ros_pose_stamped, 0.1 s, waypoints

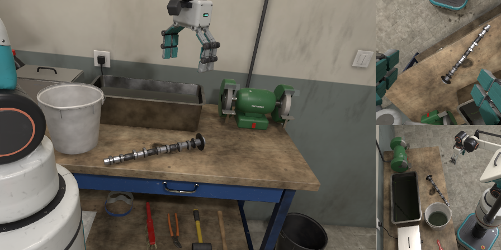R 469 -20 427, 0 0 -100, 0 100 0, 120. Camera -55 -505 632, 66 58 -48, 69 -71 11
pose: {position: {x: 0.4688, y: -0.0201, z: 0.4268}, orientation: {x: 0.000, y: -1.000, z: 0.000, w: 0.000}}
gripper: {position: 0.1197}

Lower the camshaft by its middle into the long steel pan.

pose: {position: {x: 0.4760, y: -0.0131, z: 0.4068}, orientation: {x: 0.000, y: -1.000, z: 0.000, w: 0.000}}
gripper: {position: 0.0697}
